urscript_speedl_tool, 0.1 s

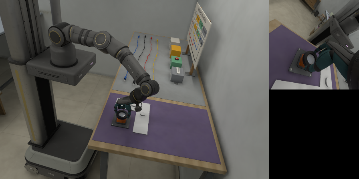R 22 651 694, 0 100 -1, -91 0 42, 34, tips 13 7 105, 13 70 106, 5 38 53. Base. Camera 701, 7 58 81, 99 -13 0

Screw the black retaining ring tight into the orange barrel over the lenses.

speedl(in_tool([0.004, -0.002, -0.005, -0.02, -0.04, -0.67]), a=5)
rq_move(149)
set_thumb([0.000, -0.041, 0.000])
set_index([0.000, 0.041, 0.000])
set_middle([0.000, 0.000, 0.000])
set_base([0.000, 0.000, 0.00])
